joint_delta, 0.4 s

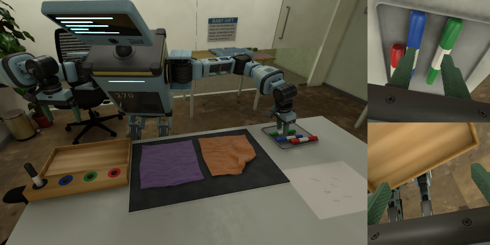R joints 133 52 -79 130 107 -101 81, 381 -205 960, 0 -1 -100, -1 -100 1, 110. L joints 121 119 -97 96 76 -80 85, 195 753 809, -7 24 -97, -96 -28 0, 36. Torso joints 325. Base. Camera 976 331 1351, -83 -7 -55, -8 100 -2

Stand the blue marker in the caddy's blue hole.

L497467508471510491501501 B500500500
